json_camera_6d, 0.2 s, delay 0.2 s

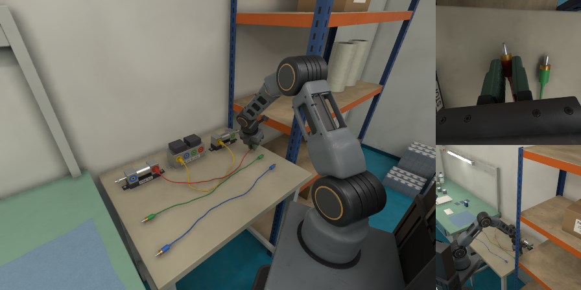R 168 2 1015, 25 63 74, 78 31 -54, 13. Base. Camera 1383, -1 -85 -53
{"arm": {"position": [0.168, 0.002, 1.015], "rotation": [0.567, -0.712, 0.414, 0.784, 0.312, -0.537], "gripper": 0.013}, "base": [0.000, 0.000, 0.000]}

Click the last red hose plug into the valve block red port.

{"arm": {"position": [0.140, -0.025, 0.984], "rotation": [0.327, -0.779, 0.535, 0.932, 0.172, -0.319], "gripper": 0.000}, "base": [0.000, 0.000, 0.000]}
